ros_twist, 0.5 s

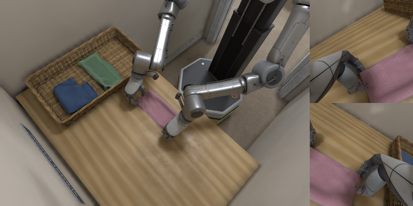R 746 25 35, -26 10 -96, 96 13 -25, 35, tips 14 25 134, 25 76 136, 6 76 135, -11 77 131. L 715 250 35, -23 -17 -96, -96 -13 25, 35, tips 14 -25 134, 25 -76 136, 7 -76 135, -12 -76 131. Base. Camera 1070 496 1089, -31 -34 -89, -80 60 6

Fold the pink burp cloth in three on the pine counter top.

right_twist: {linear: {x: 0.003, y: -0.040, z: 0.014}, angular: {x: 0.01, y: -0.15, z: 0.00}}
right_gripper: {position: 0.035}
right_thumb: {thumb_x: 0.000, thumb_y: 0.000, thumb_z: 0.000}
right_index: {index_x: 0.000, index_y: 0.000, index_z: 0.000}
right_middle: {middle_x: 0.000, middle_y: 0.000, middle_z: 0.000}
right_ring: {ring_x: 0.000, ring_y: 0.000, ring_z: 0.000}
left_twist: {linear: {x: -0.005, y: 0.040, z: 0.014}, angular: {x: 0.02, y: -0.15, z: 0.00}}
left_gripper: {position: 0.035}
left_thumb: {thumb_x: 0.000, thumb_y: 0.000, thumb_z: 0.000}
left_index: {index_x: 0.000, index_y: 0.000, index_z: 0.000}
left_middle: {middle_x: 0.000, middle_y: 0.000, middle_z: 0.000}
left_ring: {ring_x: 0.000, ring_y: 0.000, ring_z: 0.000}
cmd_vel: {linear: {x: 0.000, y: 0.000}, angular: {z: 0.000}}
